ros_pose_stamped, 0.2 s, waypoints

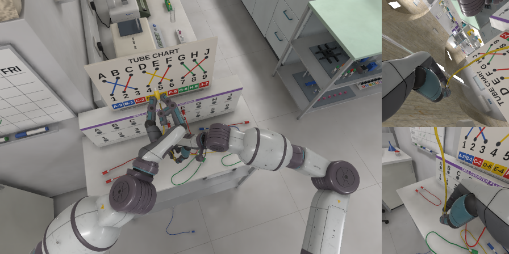R 740 20 1079, -22 37 -90, 84 54 1, 0, tips 21 43 154, 24 74 156, 8 54 93. L 771 33 1481, 99 0 16, 1 100 -6, 0, tips 21 -43 153, 25 -72 155, 9 -56 81. Base. Camera 427 47 2002, 42 -13 -90, -29 -96 0
right_pose: {position: {x: 0.7398, y: 0.0205, z: 1.0785}, orientation: {x: -0.466, y: -0.857, z: -0.111, w: 0.191}}
right_gripper: {position: 0.0004}
right_thumb: {thumb_x: 0.0209, thumb_y: 0.0429, thumb_z: 0.1539}
right_index: {index_x: 0.0238, index_y: 0.0735, index_z: 0.1557}
right_middle: {middle_x: 0.0081, middle_y: 0.0539, middle_z: 0.0928}
left_pose: {position: {x: 0.7712, y: 0.0330, z: 1.4813}, orientation: {x: -0.021, y: 0.646, z: -0.021, w: 0.762}}
left_gripper: {position: 0.0002}
left_thumb: {thumb_x: 0.0208, thumb_y: -0.0435, thumb_z: 0.1530}
left_index: {index_x: 0.0246, index_y: -0.0724, index_z: 0.1553}
left_middle: {middle_x: 0.0090, middle_y: -0.0557, middle_z: 0.0805}
base: {forward: 0.0000, left: 0.0000, turn_left: 0.000}

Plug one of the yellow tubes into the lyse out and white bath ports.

right_pose: {position: {x: 0.7399, y: 0.0203, z: 1.0784}, orientation: {x: -0.466, y: -0.856, z: -0.111, w: 0.191}}
right_gripper: {position: 0.0000}
right_thumb: {thumb_x: 0.0228, thumb_y: 0.0541, thumb_z: 0.1502}
right_index: {index_x: 0.0257, index_y: 0.0637, index_z: 0.1521}
right_middle: {middle_x: 0.0091, middle_y: 0.0529, middle_z: 0.0888}
left_pose: {position: {x: 0.7712, y: 0.0328, z: 1.4813}, orientation: {x: -0.021, y: 0.646, z: -0.021, w: 0.762}}
left_gripper: {position: 0.0000}
left_thumb: {thumb_x: 0.0219, thumb_y: -0.0501, thumb_z: 0.1512}
left_index: {index_x: 0.0255, index_y: -0.0661, index_z: 0.1534}
left_middle: {middle_x: 0.0090, middle_y: -0.0557, middle_z: 0.0802}
base: {forward: 0.0001, left: 0.0000, turn_left: 0.000}
